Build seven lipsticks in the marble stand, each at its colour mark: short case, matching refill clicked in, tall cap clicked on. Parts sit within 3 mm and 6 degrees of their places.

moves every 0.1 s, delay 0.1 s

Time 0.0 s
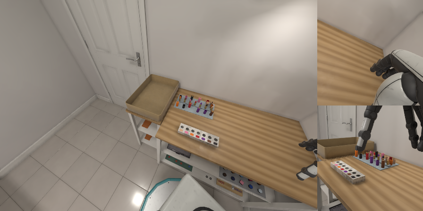C549 R649621280501600500572499569136t521485675i530648677m506649678r482650673l460647646e534534217

hold
Ri499500500m500498500
Ri497500500m500473498r500485502l500497502
Ri494500500m501437479r501441491l502469509
Ri493500499m502422446r502416458l509424494
Rm503444439r503429424l511413454
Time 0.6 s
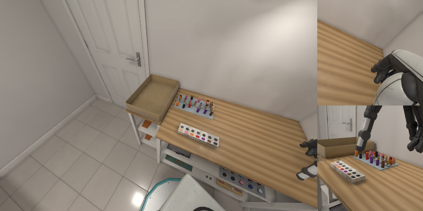C549 R649621280501600500572499569119t521485675i525648677m506601667r483609671l461627653e534534217

Rm502477456r501467433l506445432
R500500500r501494465l502484451
Rm500498491r501500492l499502479
Ri499501500m500500494r501500498l501501494
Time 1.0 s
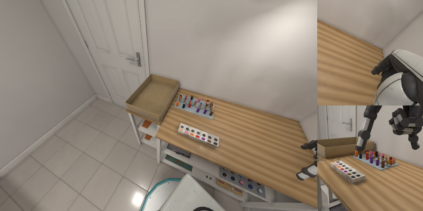C549 R649621280501600500572499569097t521484675i522643678m509562611r485557596l469554590e534534217

R498499503t500506501i499496500m500500495l501501495
R496498509t500511501i500490500
R491497519500499500500t500513501i500488500
R486496532500497500500t500513500i500489500
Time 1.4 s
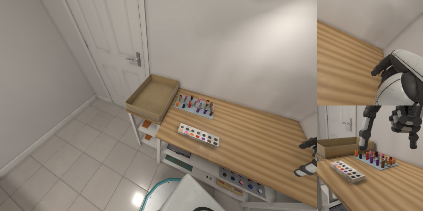C549 R648620283501600500572499569085t522493676i521635678m509562606r486557594l470555585e534534217

R482495541500496500500t500512500i500488500
R481494545500496500500t500513500i500488500
R479494548501496500500t500513500i500489500
R479493548501495500500t500512500i500488500
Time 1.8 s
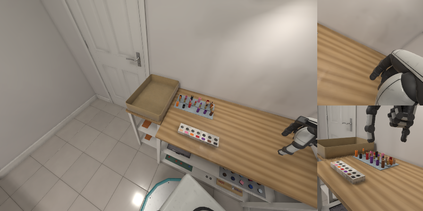C549 R640618301501600499568500573061t522509677i521620678m509562605r486557594l470555584e538534216

R479494548501495500500t500511500i500488500
R479493549501495500500t500510500i500488500
R478494549501495501500t500510500i500488500
R479494548502496501500t500509500i500495500
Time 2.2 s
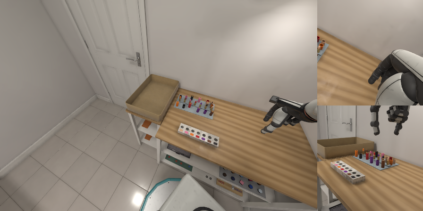C549 R631615323501600499563501578040t522522677i522606678m509562605r486557594l470555584e544533219

R479494547502496500500t500510500i500494500
R479493547501495500500t500501500i500496499r500500499
R481494543501496501500t500509498i501485497m500500497r500501497l500501498
R484495537502497501500t500503500i500498500m500500501r500501500l501500500
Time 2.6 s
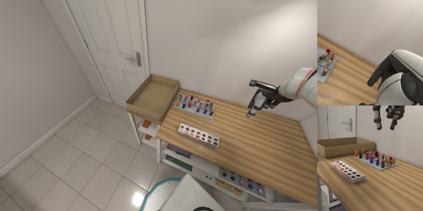C549 R622613343500600499558501582029t522531677i522599678m509562605r486557594l470555584e551533227

R488496527502498500500t500506499i500496499m501500500r500501500
R493497517t501513498i501490498m500500497r500500497l501500498
R497498508t500499500i500501500m500500501r500499500l500500501
Rt500504500i500497500m500500499r500500498l500500499
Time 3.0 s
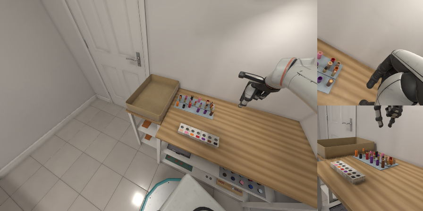C549 R618612357500600499556500583012t522542675i523588676m509562602r486557592l470556583e555534236

Rt499492502i498510502m500500503r500500502l500500502
R500499498
Rr500500502
hold
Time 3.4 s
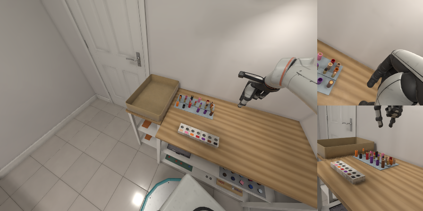C549 R617612355500600500556500583022t521535677i521597678m509562605r486557593l470556584e554534234

R500499498i500501500
R500498497
hold
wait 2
B498505500
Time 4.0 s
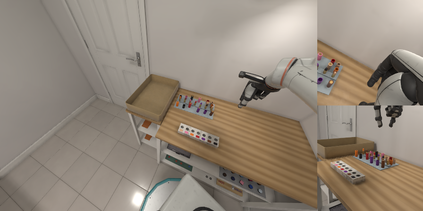C549 R617611354500600500556500583024t521534677i522598678m509562605r486557594l470556585e554534234

B493517500
B488531500
B483542500
B481547500
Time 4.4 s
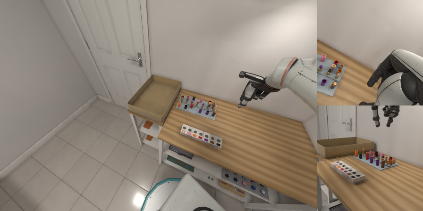C549 R618609356500600500555500583024t521534677i522598678m509562605r486557594l470556585e552531236

B482545500
B486537500
B491523500
hold
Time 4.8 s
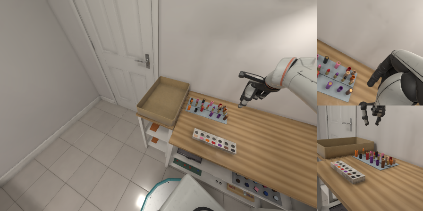C549 R615609357501600500556500583024t521534677i522598678m509562605r486557594l470556585e553531236

hold
hold
hold
hold
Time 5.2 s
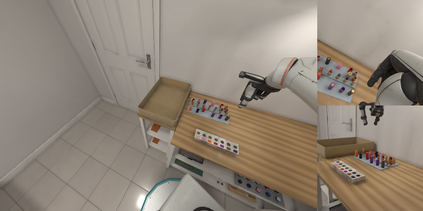C548 R616607356500600500555500584024t521534677i522598678m509562605r486557594l470556585e554530235

hold
hold
R500500499
R500505499e500506500
R500512499e500513500
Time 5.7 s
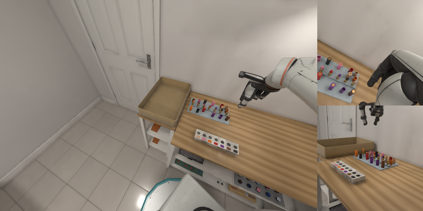C548 R616607356500600500555500584024t521534677i522598678m509562605r486557594l470556585e554530235

R500519498e500519500
R500524498e500521500
R500526499e500522500
R500522499e500522500
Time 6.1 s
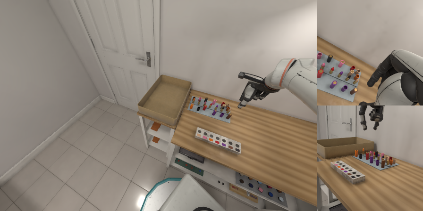C549 R619611353500600500556500583024t521534677i522598678m509562605r486557594l470556585e556532233

R500519499e500521500
R500519499e500521500
R500520499e500521500
R500520499e500521500
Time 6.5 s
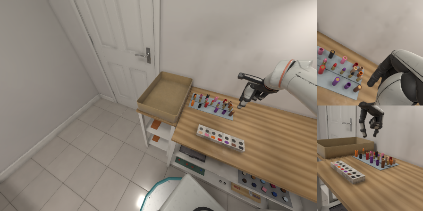C549 R617613355500600500556500583024t521534677i522598678m509562605r486557594l470556585e554534234

R500519499e500521500
R500518499e500521500
R500516499e500521499
R500509499e500515499
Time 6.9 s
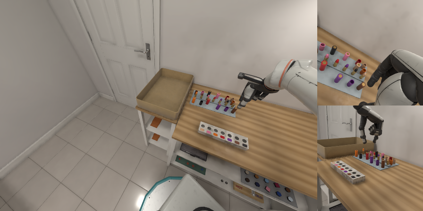C549 R617610354500600500556500583024t521534677i522598678m509562605r486557594l470556585e554531233

hold
hold
hold
hold
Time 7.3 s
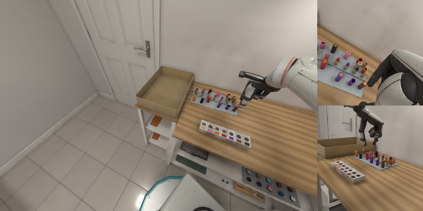C549 R618608355500600500556500583024t521534677i522598678m509562605r486557594l470556585e555530234

hold
R497501505500499500500
R494503513500498500500
R489507525500493500500
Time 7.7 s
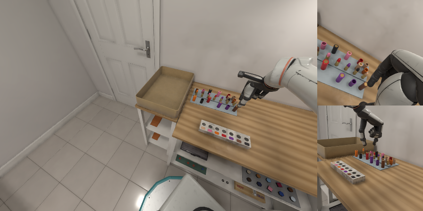C549 R618609356500600500555500583024t521534677i522598678m509562605r486557594l470556585e555531235

R485510535500488500500
R482513543500484500500
R481514546501482501500
R481514547502482501500
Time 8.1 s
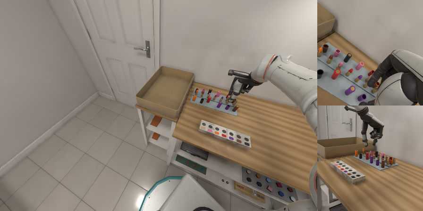C549 R611613372501600499539501592024t521534677i522598678m509562605r486557594l470556585e560533246

R480514547502482501500
R480513547502482501500
R480513547502482501500
R481513548502482501500
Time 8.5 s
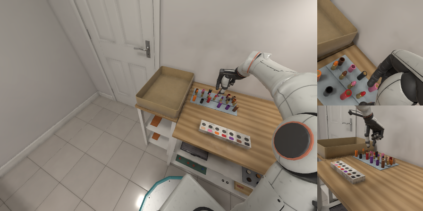C549 R603620393500600498512502599024t521534677i522598678m509562605r486557594l470556585e565541263

R481513547502482501500
R483511541502485501500
R485510535503489501500
R490507524503494501500
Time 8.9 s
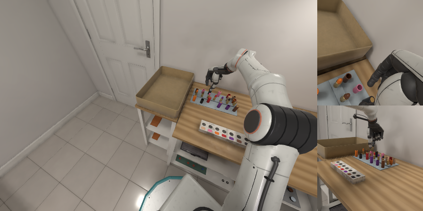C549 R595625412500600498488502599024t521534677i522598678m509562605r486557594l470556585e570556281

R494505514
hold
R500500501501500500500
hold
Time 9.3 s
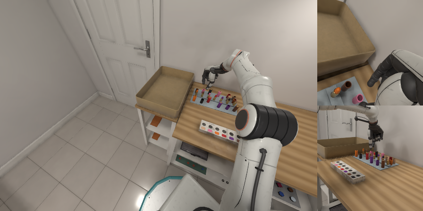C549 R592628418500600499484500599024t521534677i522598678m509562605r486557594l470556585e571563288

hold
hold
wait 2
R500497499
hold
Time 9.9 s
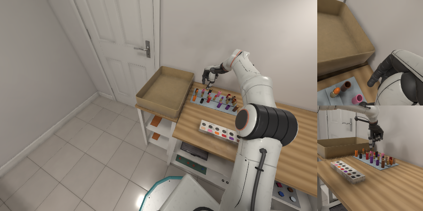C549 R593628418500600500484500599024t521534677i522598678m509562605r486557594l470556585e571563288

hold
hold
R500506498t500506500i500496500
R500514498
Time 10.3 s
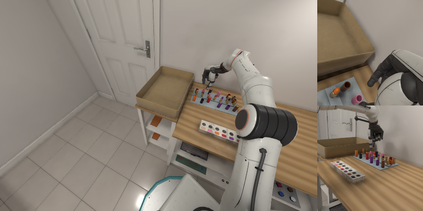C549 R593628418500600500484500599024t521534677i522598678m509562605r486557594l470556585e571563288

R500521499i500496500
R500523499t500505500i500496500
R500519498t500504500i500496500
R500512498t500504500i500495500
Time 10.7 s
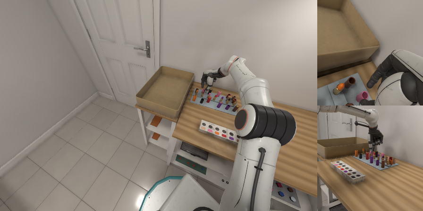C549 R593637418500600499484500599014t521542677i522593678m509561605r486557594l470556585e571563288

R500504499t500504500i500495500
Rt500504500i500495500
Rt500504500i500495500
R500499498t500505500i500495500
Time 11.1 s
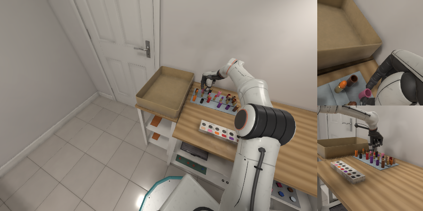C549 R593639418500600500484500599007t522546677i522587678m509561605r486557594l470556585e571564289

Rt500502499i500498499
Rt500506498i501493498m500500498r500500498l500500498
R500499499t501511496i502489496m500499495r500500496l501500496
Rt501512496i502488496r500500496
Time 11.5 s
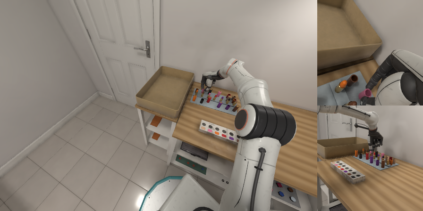C549 R593639418500600500484500599005t521547677i522585678m509562604r486557593l470556584e571563288

R500497499t501513496m500500495r500500496l501501496
R500492499m500500495r500500496l501501496
R500484498r500500496
R499471496m500500496r500501496l500501497
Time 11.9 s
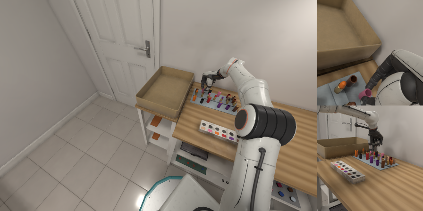C549 R593638418500600500484500599004t521548676i522585678m509561598r486557587l470557578e571563288

R499462492500501500500t502512497m500500496r500501496l500501497
R498460484500502500500
R496468474500503500500m500500496r499501496l500501497
R495479463500503500500
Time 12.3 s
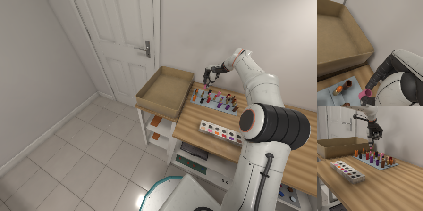C549 R592623413500600500486500599004t521548676i522585678m510561593r486558583l470558575e570558284

R494489455500503500500m500501497r499502498l500501498
R493499449500503500500
R492504447499503500500m500502498r500502499
R492506447499503500500
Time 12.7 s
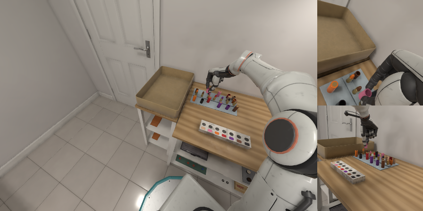C549 R589620394500600502492498600004t521548676i522585678m510562590r486559580l469559573e564543266

R492506447499503500500
R492506445499503500500
R493506446499503500500
R493507447499503501500
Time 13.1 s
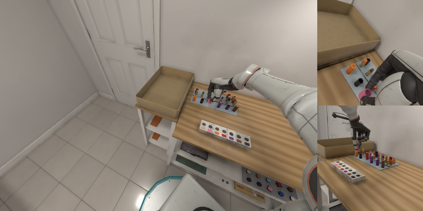C549 R586623372500600503497497600005t521548676i522585678m510564589r486560580l469559573e558533246

R493507446498503501500
R493506447498503500500
R492506447498503500500
R493506453498503500500
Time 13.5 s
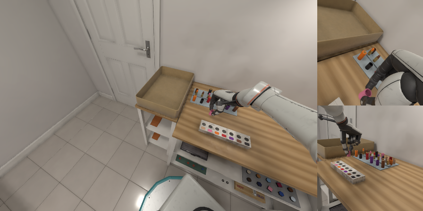C549 R583626349500600503502497600005t521548676i522585678m510564589r486560580l469559573e550530226

R495507461
R497508474
R499507487
R500504496
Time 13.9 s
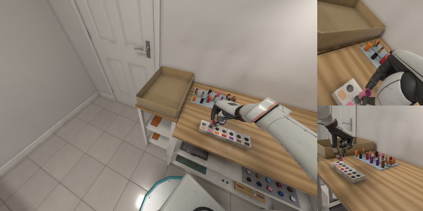C549 R581629335500600503504497600005t521548676i522585678m510564589r486560580l469559573e544530212

R500501499
hold
hold
hold
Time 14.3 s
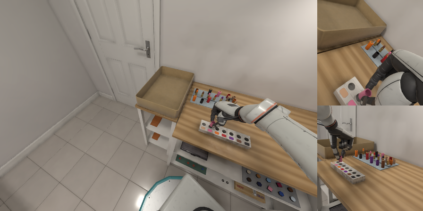C549 R580630334500600502504498600005t521548676i522585678m510564589r486560580l469559573e544530212

R500500499
R500501499
hold
R500500500
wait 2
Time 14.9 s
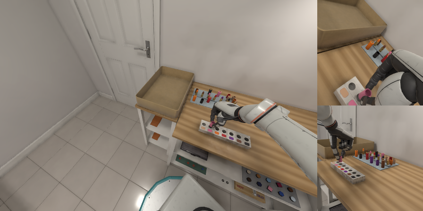C549 R580630334500600502504498600005t521548676i522585678m510564589r486560580l469559573e544530212

hold
R501502500500500501500
R501504500
R501505500
R501503499
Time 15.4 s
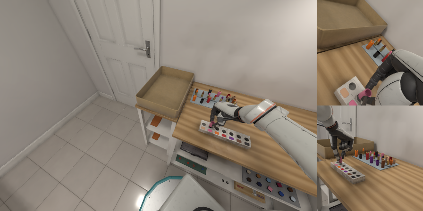C549 R580632335499600501504499600005t521548676i522585678m510564589r486560580l469559573e544530213

R500503499
R500503500
R500504500
R500504499
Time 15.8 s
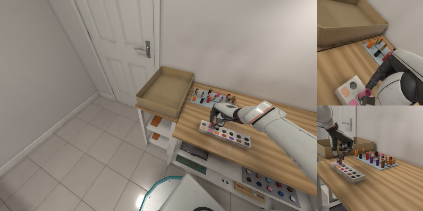C549 R580633335499600501504499600005t521548676i522585678m510564589r486560580l469559573e545530214

R500504499
R500504499
R500506499
R500506499
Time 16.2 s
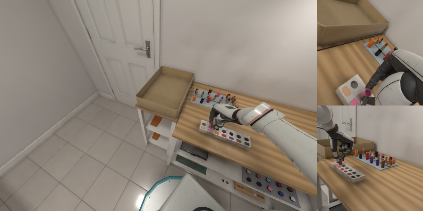C549 R580635335499600501504499600005t521548676i522585678m510564589r486560580l469559573e545530215

R501505499
R501504499
R500503500
hold
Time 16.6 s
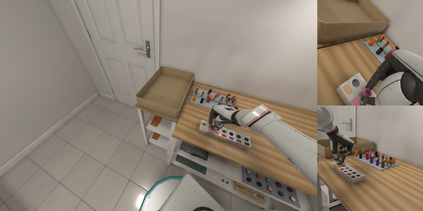C549 R581638335499600501504499600005t521548676i522585678m510564589r486560580l469559573e546530216

R500499499
hold
Rt502509498i501492498r500501499
Rt501503499i501497499
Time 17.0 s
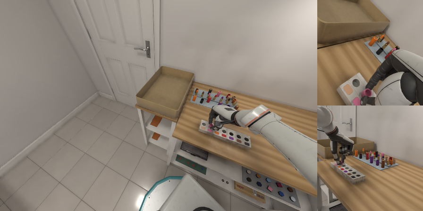C549 R580638335499600501504499600005t521548676i522585678m510564589r486560580l469559573e546530216

R500498500t500499500i500501500r500499500
Ri500501500r500499500
Rt500498500i500502500
Rt500498500i500502500
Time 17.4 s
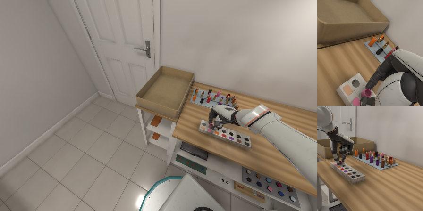C549 R580638335499600501504499600008t521546676i522587678m510564589r486560580l469559573e546530216

Rt500493500i499506500m500499502r500500502l500499502
Rt500490500i499510500m500500503r500499502l501497504
R501499499t500491500m499498510r500498508l501497508
R501494499m499499507l500499505
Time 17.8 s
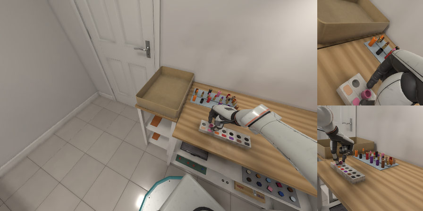C549 R580638335499600501504499600020t521538676i522595678m510563591r486559582l469557575e546530216

R501488501m500497507l500499503
R502486509500504500500m500498505r500500503l500500502
R505488519500507500500m500499505r500500503l501500502
R508491528500512500500l501500502
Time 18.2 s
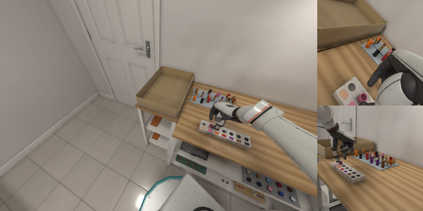C549 R581633338499600502508498600023t521535676i522598678m509560601r486557589l469556581e546530216

R509494532500516500500m500501502r499500503l501500502
R508496533500517500500m500501502r499500503l500500503
R509496534501517499500m500501502r500500503
R509497534501518499500m500501502
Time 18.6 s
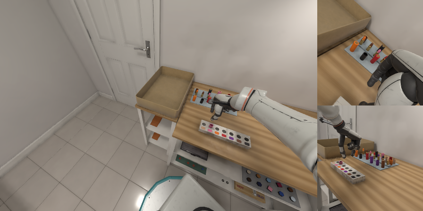C549 R585631351498600501530500595023t521535676i522598678m509560604r486557593l469556584e550529225

R509497534501518499500
R509497533500518498500
R509496534500518498500
R509496533501517499500
